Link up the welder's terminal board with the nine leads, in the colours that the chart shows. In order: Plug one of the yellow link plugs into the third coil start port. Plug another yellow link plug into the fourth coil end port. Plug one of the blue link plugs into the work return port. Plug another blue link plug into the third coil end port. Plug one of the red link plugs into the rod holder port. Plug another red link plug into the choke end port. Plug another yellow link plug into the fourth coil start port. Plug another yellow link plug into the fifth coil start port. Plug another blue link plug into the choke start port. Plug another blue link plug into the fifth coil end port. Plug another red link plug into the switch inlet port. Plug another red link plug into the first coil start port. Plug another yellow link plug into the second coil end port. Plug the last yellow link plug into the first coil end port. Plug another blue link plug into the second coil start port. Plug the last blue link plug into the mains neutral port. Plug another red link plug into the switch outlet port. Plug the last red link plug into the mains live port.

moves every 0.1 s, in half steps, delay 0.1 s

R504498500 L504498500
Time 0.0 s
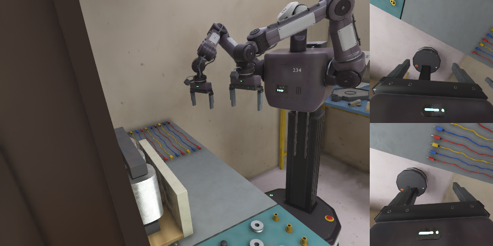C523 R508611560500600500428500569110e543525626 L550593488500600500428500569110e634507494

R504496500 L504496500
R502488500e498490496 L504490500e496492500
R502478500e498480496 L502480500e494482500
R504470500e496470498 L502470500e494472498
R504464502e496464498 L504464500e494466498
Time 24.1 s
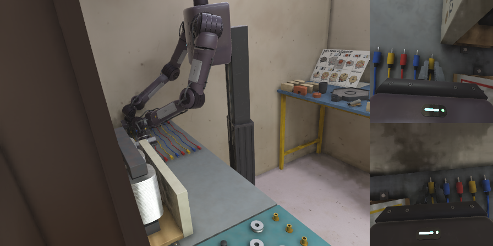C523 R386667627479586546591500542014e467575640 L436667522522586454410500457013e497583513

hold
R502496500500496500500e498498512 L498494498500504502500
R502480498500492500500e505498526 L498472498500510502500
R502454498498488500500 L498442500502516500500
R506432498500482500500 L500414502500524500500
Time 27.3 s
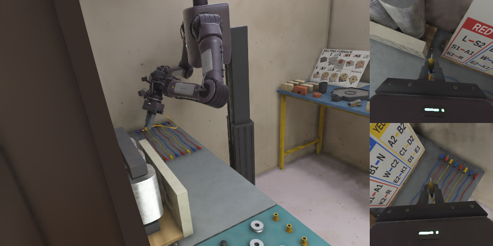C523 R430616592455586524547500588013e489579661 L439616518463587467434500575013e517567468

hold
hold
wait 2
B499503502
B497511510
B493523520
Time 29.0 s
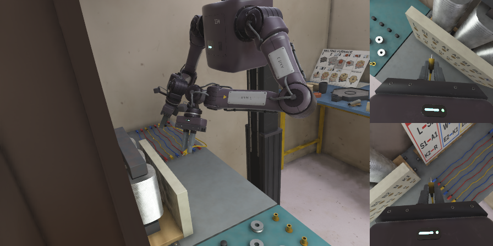C523 R457616517450586510519500598013e493579603 L488616450474587458415500552013e574567426

hold
hold
hold
hold
hold
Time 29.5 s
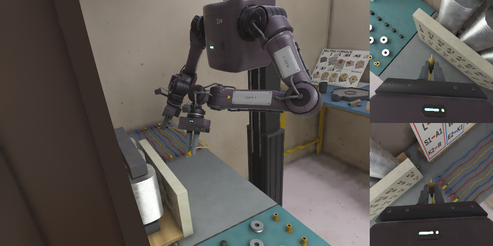C523 R458616516451587508517500598013e494579599 L489616448475587457414501551013e579568424

hold
hold
hold
hold
hold
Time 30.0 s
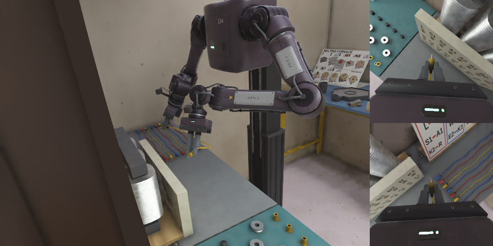C523 R459616514450586509517500599013e494579598 L490616447475587457414500551013e580567424

hold
hold
hold
hold
hold
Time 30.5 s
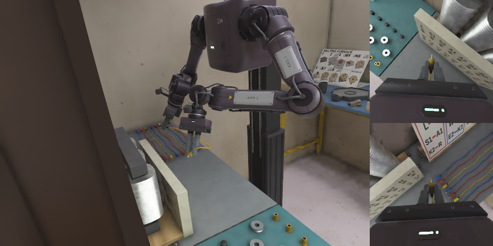C523 R459616514450586509517500599013e494579598 L490616447475587457414500551013e580567424

hold
R505510484500494500500 L506504494500504500500
R513520464500488500500 L510510486500508500500
R518530443500482500500 L513516478500512500500
R522540425498476500500 L515522472500516502500
R521544419498472500500 L517524469500516502500
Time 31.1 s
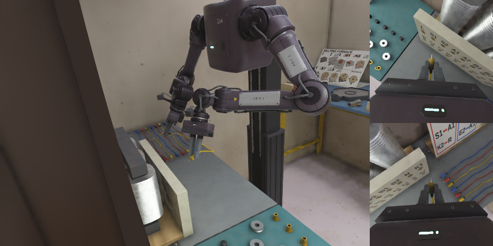C523 R461622505450586504506500600013e490579593 L492619443472587459418500557013e586567425

R523546417500470498500 L517524467498518500500
R525546417500472498500 L517524467498518500500
R525546417498472500500 L517524469500518502500
R523546417498472500500 L517524469500518500500
R523546419498472498500 L519524467498516500500
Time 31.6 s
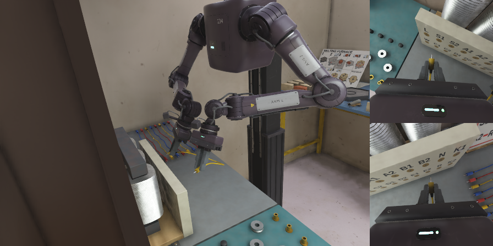C523 R468635481450586490479499598013e481576575 L496626434465587465429500571013e603569439

R523548419498472498500 L517522467498516500500
R522550423498472498500 L517524467500518500500
R510550442498480498500e498482438 L517522473500516500500
R497550466498490498500 L513516482500512500500
R491540484 L510510488500508500500
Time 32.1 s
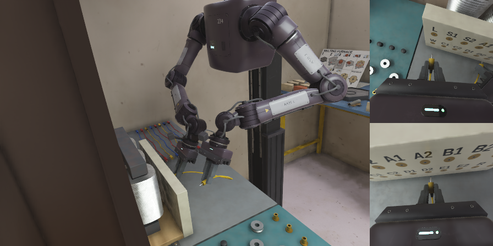C523 R471649461454586479458500591013e478572556 L501633425460587471441500581013e611571453

R494524496500498500500 L506506494500504500500
R496510500 L502502498500502500500
R500504502
hold
R502500502 L502498502
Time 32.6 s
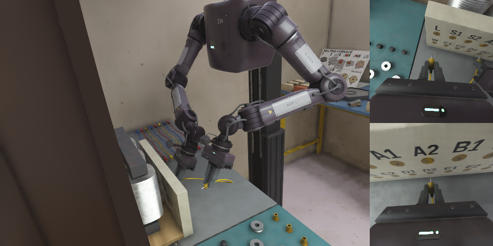C523 R470655460455587479457500590013e479571552 L502635423459587472444500583013e612571454

hold
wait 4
R500496502
hold
R500498504
hold
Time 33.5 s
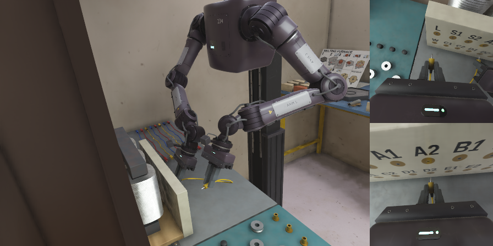C523 R470655460455587479457500590013e479571552 L502635423459587472444500583013e612570454

hold
hold
hold
R494500498
R488500496
R488498496498500500500
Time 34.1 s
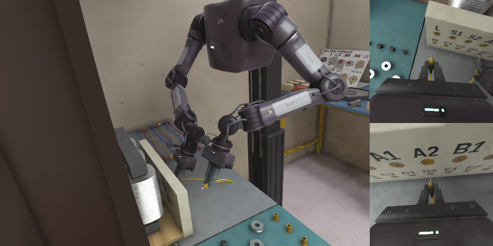C523 R469655459455587479457500590013e479571552 L502635423459587472444500583013e612571454

R488498496
R486498496
R486498494
R478496491
R470494487
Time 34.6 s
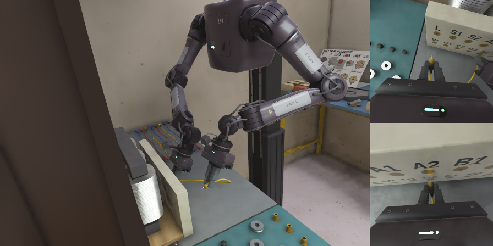C523 R465655458455587478457500590013e479570551 L502634423459587472444500583013e612570454

R472492489
R476492489
R478492491
R480494493
R492496498
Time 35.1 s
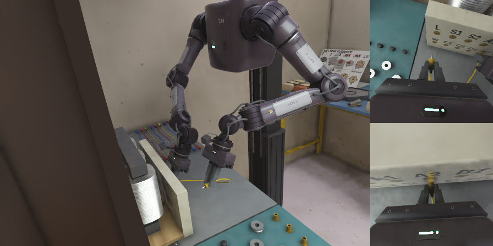C523 R464655457457588479457500590013e480570549 L502634423459587472444500583013e611571454

R504498504
R506500504
hold
hold
R504498504
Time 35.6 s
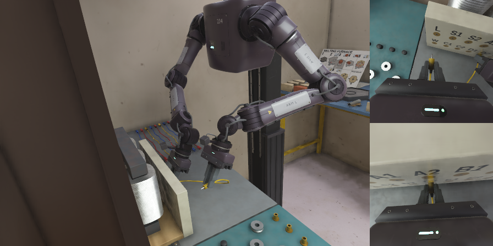C523 R464655457455586478457500590013e479570550 L501635423459587472444500583013e611571454

hold
hold
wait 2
R506498504500500500510
hold
hold
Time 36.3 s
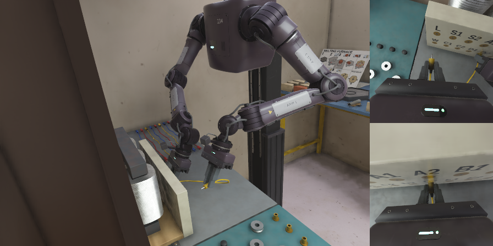C523 R464655457454586478457500590013e479570550 L502635423459587472444500583013e612570454

hold
R502496504 L500500504498502500500
R510482508e494498504 L490508508498504500500
R521462517e491500518 L476518513500508500500
R527446537500504498500e491510542 L465530519500512500500
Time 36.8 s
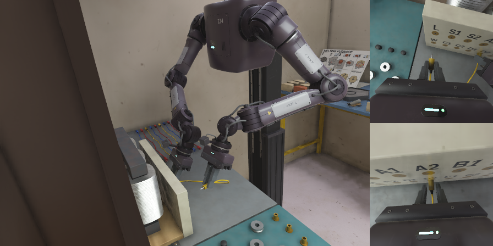C523 R467652458454586478457500590023e478570551 L500636424458587473446500584013e611571453

R528440559500508498500 L459538523500514502500
R519444581500510500500 L457544521500514502500
R507456594502514502500 L459548517500512500500
R501468588502514502500 L468546511500508500500
R500474572500512500500 L478540503
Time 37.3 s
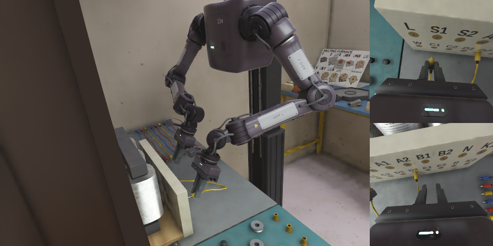C523 R471638477453587482465501594023e477574570 L489648428455587478456500590013e601576450

R502482552500508500500 L488530498
R503490532502506500500 L494518498
R501494518 L498508500500502500500
R502496510 L500502502
hold
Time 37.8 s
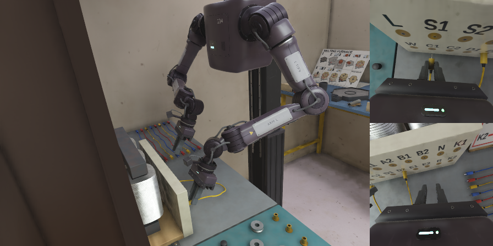C523 R471634487453587485471500596023e479575581 L486655428455587479458500591013e596578450

hold
R500500502
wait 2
L496500498
L490500494
L488500494
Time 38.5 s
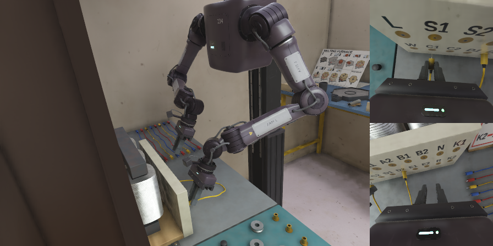C523 R471634487452587486471500596023e479575581 L485655427455587479458500591013e595578449

L488498496
L486498496
L484498495
L476494489
L465494483
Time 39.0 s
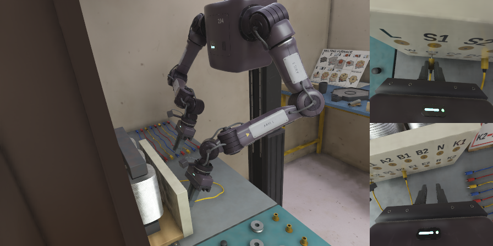C523 R472634488452587485471500596023e479575581 L482655426455587479458500591013e592580449

L470494487
L472492487498498506500
hold
L480492491
L492494496
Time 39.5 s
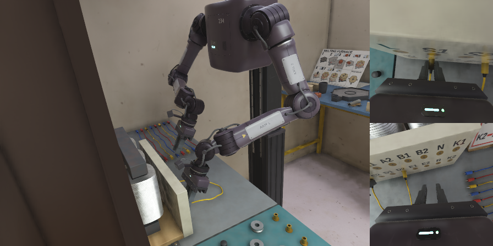C523 R472634488452587485471500596023e479575581 L480655425457588479458500591013e588581449

L504498502
L506498504
hold
hold
hold
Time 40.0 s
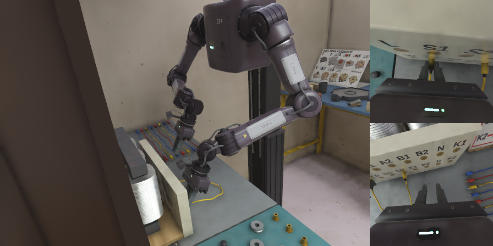C523 R471635487453587486471500596023e479575581 L480655425455587479457500590013e590580449

L504498504500500500510
hold
L504498504
hold
R500498504 L504496504
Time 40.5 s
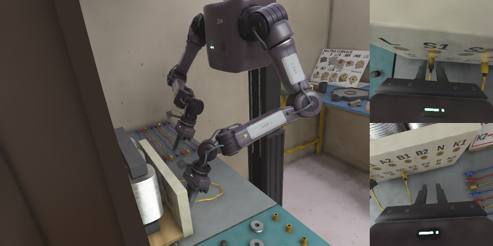C523 R471634488452587486471500596023e479575581 L480655425455587479457500590023e591580449

R490490510 L510482506
R481480519498498500500 L518466511
R473470529498494500500 L527450527
R463462537500494500500 L527438541
R459458541500494500500 L520438557e528486499
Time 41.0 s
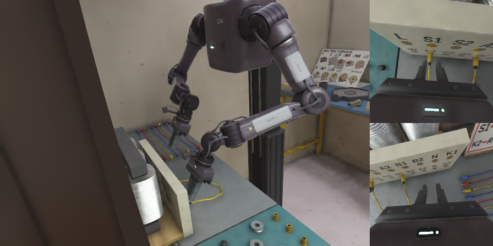C523 R466629492453587484468501595023e479575587 L485647429455587479457500590023e596578450

R459456541500492500500 L510442568
R457456539500492500500 L502448574
R457458539500494502500 L498450578
R457456539500494502500 L498448578
R457456539500494500500e562528492 L498450576
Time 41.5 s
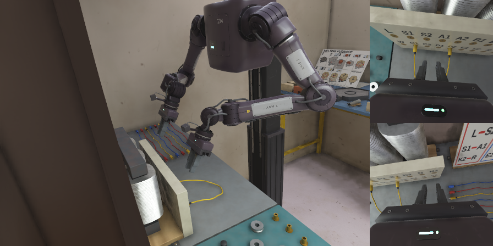C523 R454617503454587480462501592023e490577598 L486631449455587479457500590023e601575448

R463462535500494500500e559528478 L500456566
R469468529502496502500e553524472 L502464554
R479476519502498502500e539518473 L501476540
R488486512e523510479 L503486526
R494492506e508504490 L502492514
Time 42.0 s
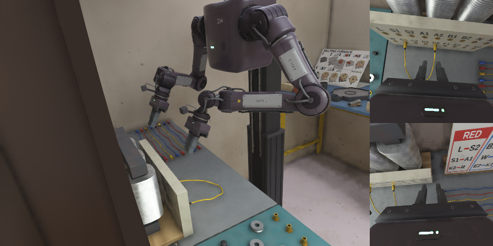C523 R445609511455587479457500590023e505584594 L486622463455586478457500590023e590572433

R500496504e500500496
hold
hold
hold
hold
R502500500
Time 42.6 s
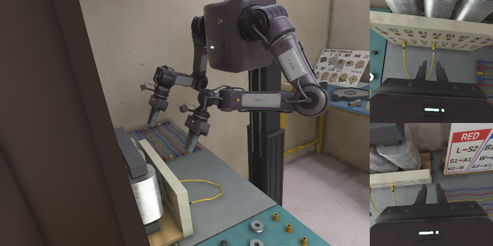C523 R445608511455587479458500591023e507584593 L486621464455587479457500590023e588571431

R502500498
hold
hold
R502498502
hold
B501497497
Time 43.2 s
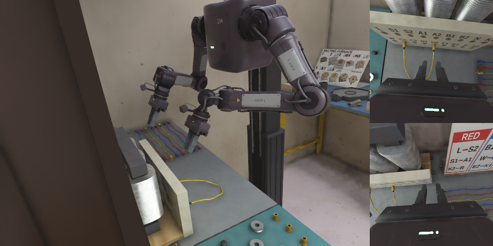C523 R445609511455587479458500591023e506584593 L486621464455587479457500590023e588571431

B504487486
B509473471
B512460459
B514451450
B515447445
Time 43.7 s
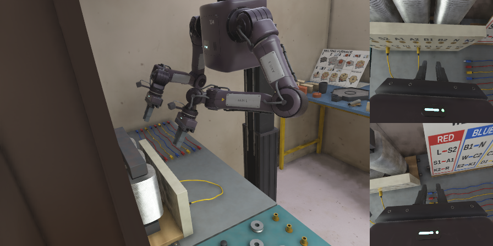C523 R434608532453587484467500594023e504584605 L471621481453587484466499594023e572572438

B516447444
B514452450
B511460458
B508472470
B504486485
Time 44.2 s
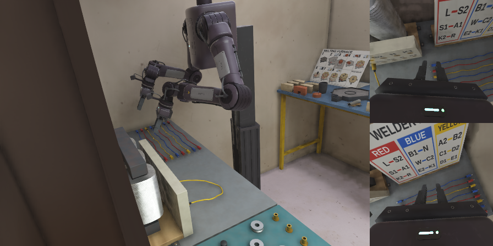C523 R419609579451587492485501599023e502584637 L446621522451587492485500599023e536571459

hold
hold
hold
hold
hold
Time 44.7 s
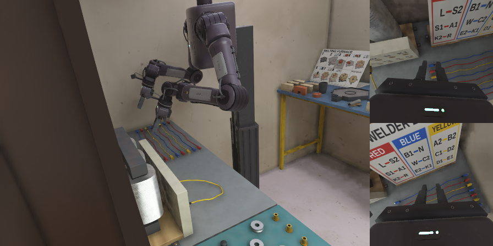C523 R419608580450587493487500599023e502584641 L445621523450587493486500599023e533571463

hold
hold
hold
hold
L502502500
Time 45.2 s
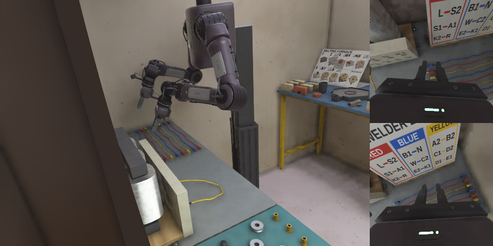C523 R419609582450587493487500599023e502584641 L445621525450587493486500599023e532571463

R498502506500506500500 L500512504500492500500
R494506514500512500500 L498524506500484500500
R493510518500516500500 L494536506500476500500
R491512522500520500500 L494544506500470500500
R491512524500524500500 L496546506500466500500
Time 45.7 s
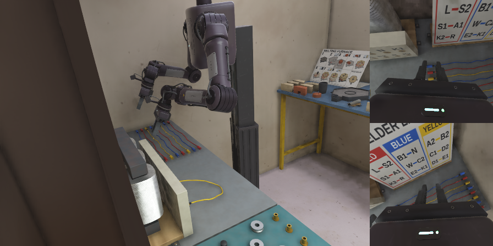C523 R417610584450587498497500600023e500583644 L443628525452587486472500596023e523571462

R493512524500524500500 L498546506500464500500
R493512524500524502500 L498542504500464500500
R491514524500524502500 L500538504500464500500
R491514524500524500500 L500536506500466500500
R491516524500526500500 L500532504500466500500
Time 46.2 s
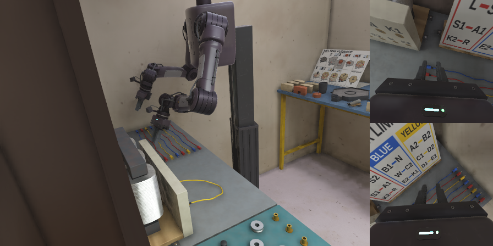C523 R414615591451586510520500598023e496581649 L442640526459586470441500581023e507574469

R491516524500526500500 L502530502500464500500
R491518526500524500500 L502528502500464500500
R491520526500524500500 L502524502500466500500
R489522528500524500500 L502520502500464500500
R489526528500524500500 L504518500500464500500
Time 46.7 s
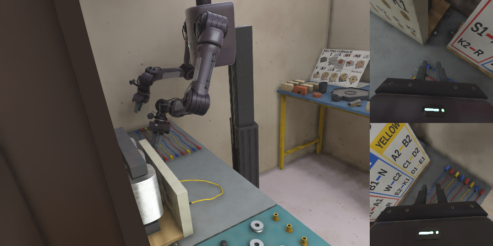C523 R411620598455587522544500590023e494579651 L442648527472586458417500556023e501578480

R489528528500524500500 L504516500500466500500
R489530528500524502500 L504514500502466500500
R489532530500524502500 L504512500502464500500
R487534532500524500500 L506510500500464500500
R487538532500524500500 L506510500500464500500
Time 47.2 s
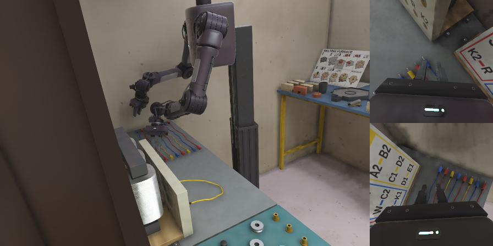C523 R407629607461586532563500577023e490577653 L442653527488587452403500524023e499580491

R487544532500524500500 L506510500500466500500
R485546536500524500500 L508510500500466500500
R485550536500524500500 L506508500500464500500
R483552537500524502500 L506508500500464500500
R483554537500522502500 L504508500500464500500
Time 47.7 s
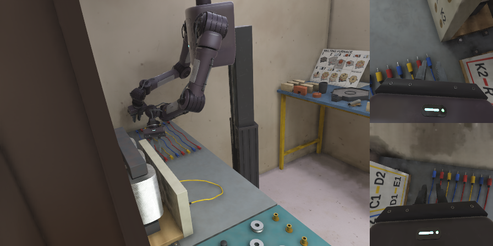C523 R402643617470587540580500560023e485576652 L443656527505587450401500490023e497582500

R483554537500520500500 L506510502500466500500
R487548530500518500500e473496483 L506508502500470500500
R491538524500514502500e476494485 L506506500500474500500
R495528518500510500500e482496489 L504504500500482502500
R496518512498506500500 L504502500500488502500
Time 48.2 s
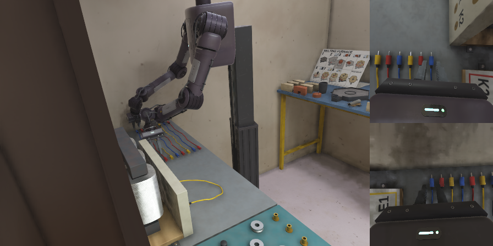C523 R397656626477586545589500545023e479575649 L444658528520587454408500461023e496582508

R498508504 L502500498500492500500
R502504500500502500500
hold
hold
R502498500
hold
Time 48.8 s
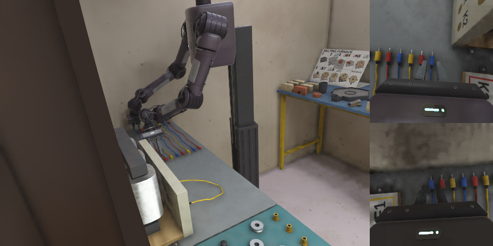C523 R397659628479587545590500543023e478575647 L444659528522587455410500457023e496582510

hold
hold
R502496498
L502498496
R504496498
hold
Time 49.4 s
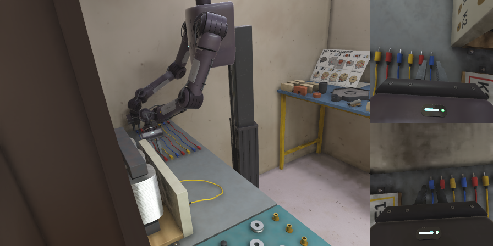C523 R397659628479587545590500543023e478575647 L444659528522587455410500457023e496582510

hold
hold
R500510502 L504508492
R500522506 L506520488
R500526506 L506528488
R498528506 L506528488500500502500
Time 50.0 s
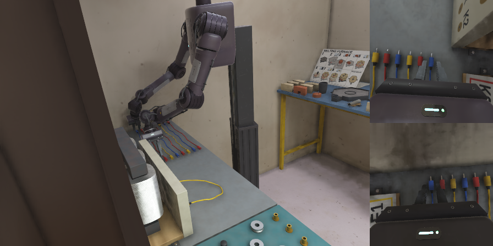C523 R397661628479587545590500543023e477575647 L444661527522587455410500457023e497582511

R500522506 L506522490
R502514502 L504516494
R502506498 L504508496
R502502498 L502502498
hold
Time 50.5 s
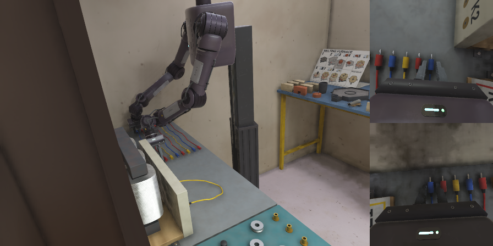C523 R396667630479587545590500543023e475575645 L445667525521587455410500457023e499583514

hold
R502502498500498500477 L500502498500500500477
hold
R502502498500500500500
hold
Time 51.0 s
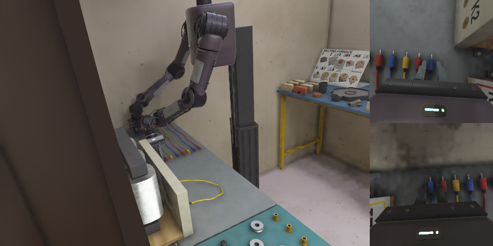C523 R396667630478586545590500544023e475575645 L445667525522587455410500457023e499583515

hold
hold
R502492498500498500500 L500490498500502502500
R502474498500492500500 L498468498500508502500
R502448496500486500500 L496438500500516502500
